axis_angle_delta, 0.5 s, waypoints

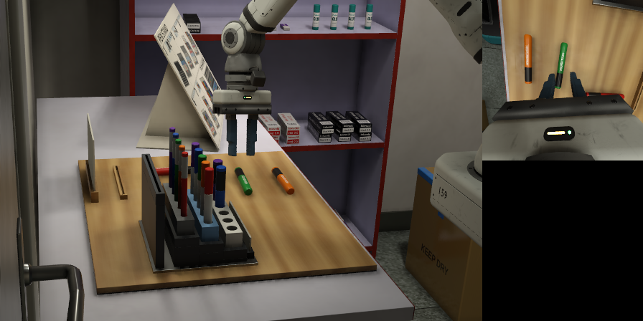R 455 -352 81, 4 27 -96, 98 16 9, 29. Base. Camera 865 1090 630, -26 -90 -36, -97 26 4

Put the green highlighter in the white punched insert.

position: -0.4 -2.4 -2.2; rotation: 0.88 0.20 -0.43 28.4
base: 0.0 0.0 0.0
